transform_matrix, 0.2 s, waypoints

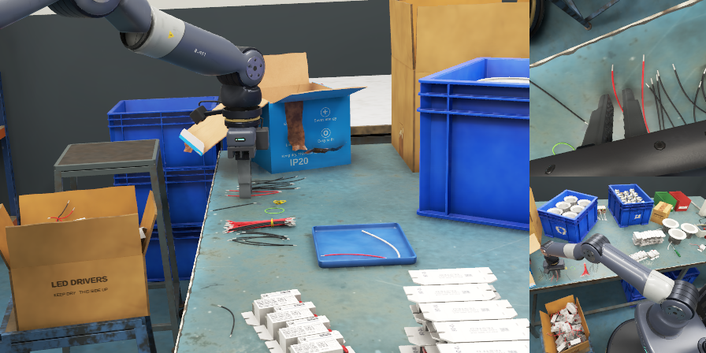R 526 -468 12, 0 1 -100, 100 -6 0, 14. Camera -830 -512 403, 97 1 -26, -1 -100 -4
matrix: 0.062 0.998 0.005 0.526 0.998 -0.062 0.006 -0.468 0.006 0.004 -1.000 0.012; gripper: 0.014

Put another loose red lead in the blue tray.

matrix: 0.061 0.998 0.004 0.526 0.998 -0.061 0.008 -0.467 0.009 0.003 -1.000 0.012
